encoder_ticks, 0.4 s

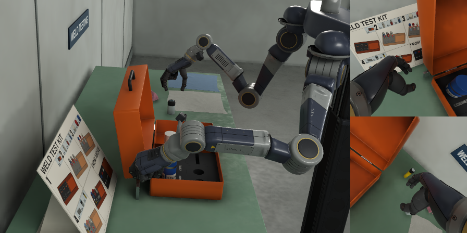R joints 27 29 -4 99 18 -93 -19, 521 -327 176, 1 0 -100, 100 6 1, 55, tips 15 12 125, 23 82 125, 7 82 125, -10 40 66, -21 39 60. L joints 61 56 -66 66 75 -59 -1, 597 343 137, 0 -41 -91, -100 -1 1, 35, tips 15 -22 125, 24 -72 125, 6 -72 125, -10 -40 66, -21 -39 60. Torso joints 636. Base. Camera 569 1501 837, -3 -92 -40, -100 0 7
2351,2378,2000,3170,2248,994,1829,55,15,12,125,23,82,125,7,82,125,-10,40,66,-21,39,60,2744,2690,1293,2799,2905,1379,2033,35,15,-22,125,24,-72,125,6,-72,125,-10,-40,66,-21,-39,60,636,0,0,2048

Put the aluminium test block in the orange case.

2452,2438,2024,3052,2289,1022,1729,56,15,12,125,23,82,125,7,83,125,-10,40,66,-21,39,60,2704,2658,1293,2761,2903,1431,2038,36,15,-21,124,24,-72,126,6,-73,125,-10,-40,66,-21,-39,60,636,0,0,2048
